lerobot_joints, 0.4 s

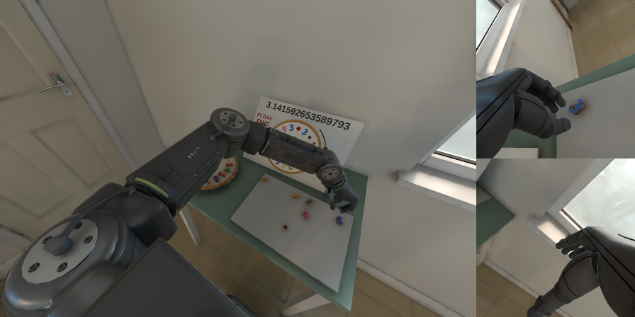R joints 140 67 -126 109 87 -66 41, 522 -320 327, 0 0 -100, 100 0 0, 81, tips 13 -10 103, 18 89 104, 3 90 105, -11 90 102, -24 88 86. L joints 89 14 -110 78 98 -33 -6, 551 -69 77, -1 0 -100, -39 92 0, 16, tips 13 -25 105, 20 -53 106, 6 -54 106, -8 -34 55, -18 -33 50. Torso joints 713. Base. Camera 122 44 588, 59 41 -69, 57 -82 0
{"right_j1.pos": 140.0, "right_j2.pos": 66.9, "right_j3.pos": -125.9, "right_j4.pos": 109.2, "right_j5.pos": 86.8, "right_j6.pos": -65.8, "right_j7.pos": 41.4, "right_grip.pos": 100, "right_thumb_x.pos": 12.5, "right_thumb_y.pos": -10.4, "right_thumb_z.pos": 103.3, "right_index_x.pos": 17.7, "right_index_y.pos": 89.0, "right_index_z.pos": 104.3, "right_middle_x.pos": 3.3, "right_middle_y.pos": 89.6, "right_middle_z.pos": 105.3, "right_ring_x.pos": -10.5, "right_ring_y.pos": 89.9, "right_ring_z.pos": 102.2, "right_little_x.pos": -23.7, "right_little_y.pos": 87.8, "right_little_z.pos": 85.8, "left_j1.pos": 88.7, "left_j2.pos": 13.9, "left_j3.pos": -110.5, "left_j4.pos": 77.7, "left_j5.pos": 97.6, "left_j6.pos": -32.6, "left_j7.pos": -6.4, "left_grip.pos": 20, "left_thumb_x.pos": 13.2, "left_thumb_y.pos": -24.9, "left_thumb_z.pos": 104.9, "left_index_x.pos": 20.5, "left_index_y.pos": -53.3, "left_index_z.pos": 105.8, "left_middle_x.pos": 5.6, "left_middle_y.pos": -53.6, "left_middle_z.pos": 105.6, "left_ring_x.pos": -7.9, "left_ring_y.pos": -33.9, "left_ring_z.pos": 55.2, "left_little_x.pos": -17.6, "left_little_y.pos": -32.7, "left_little_z.pos": 50.3, "t1.pos": 713.3, "forward.pos": 0.0, "left.pos": 0.0, "turn_left.pos": 0.0}

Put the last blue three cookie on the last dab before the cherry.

{"right_j1.pos": 140.0, "right_j2.pos": 66.9, "right_j3.pos": -125.9, "right_j4.pos": 109.3, "right_j5.pos": 86.7, "right_j6.pos": -65.8, "right_j7.pos": 41.5, "right_grip.pos": 100, "right_thumb_x.pos": 12.5, "right_thumb_y.pos": -10.3, "right_thumb_z.pos": 103.3, "right_index_x.pos": 17.8, "right_index_y.pos": 89.0, "right_index_z.pos": 104.3, "right_middle_x.pos": 3.3, "right_middle_y.pos": 89.6, "right_middle_z.pos": 105.3, "right_ring_x.pos": -10.6, "right_ring_y.pos": 89.9, "right_ring_z.pos": 102.2, "right_little_x.pos": -23.7, "right_little_y.pos": 87.8, "right_little_z.pos": 85.8, "left_j1.pos": 84.4, "left_j2.pos": 7.5, "left_j3.pos": -110.7, "left_j4.pos": 69.7, "left_j5.pos": 98.9, "left_j6.pos": -31.0, "left_j7.pos": -10.8, "left_grip.pos": 20, "left_thumb_x.pos": 13.2, "left_thumb_y.pos": -24.2, "left_thumb_z.pos": 104.9, "left_index_x.pos": 20.4, "left_index_y.pos": -54.0, "left_index_z.pos": 105.8, "left_middle_x.pos": 5.6, "left_middle_y.pos": -54.1, "left_middle_z.pos": 105.7, "left_ring_x.pos": -8.0, "left_ring_y.pos": -34.4, "left_ring_z.pos": 54.5, "left_little_x.pos": -17.9, "left_little_y.pos": -33.2, "left_little_z.pos": 49.6, "t1.pos": 713.7, "forward.pos": -0.1, "left.pos": 0.1, "turn_left.pos": 0.0}
